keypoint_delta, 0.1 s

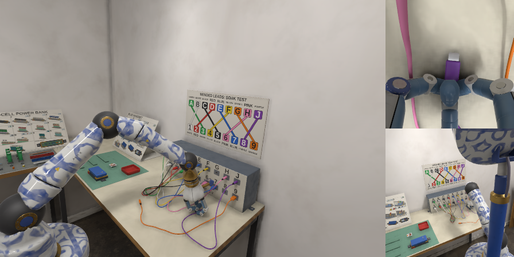R 50 561 754, 20 98 8, -4 9 -100, 9, tips 0 -8 133, 6 7 133, 18 -10 108. Base. Camera 561, 1 24 97, 100 -6 0

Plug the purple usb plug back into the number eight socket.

R500503499499501491500499509t500505498i495494496m501499497 B500500500
